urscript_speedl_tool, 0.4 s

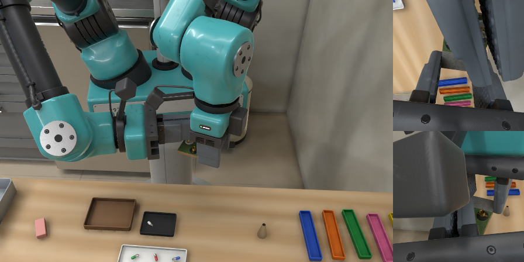R -15 405 494, 99 1 13, 13 -1 -99, 4. L 34 433 467, 0 100 0, 38 0 93, 39. Camera 596, 1 64 77, 100 -1 0

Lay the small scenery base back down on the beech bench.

speedl(in_tool([0.006, 0.001, 0.000, 0.00, 0.00, 0.00]), a=5) # right
rq_move(255) # right
speedl(in_tool([0.039, -0.073, 0.000, -0.02, 0.00, 1.65]), a=5) # left
rq_move(201) # left
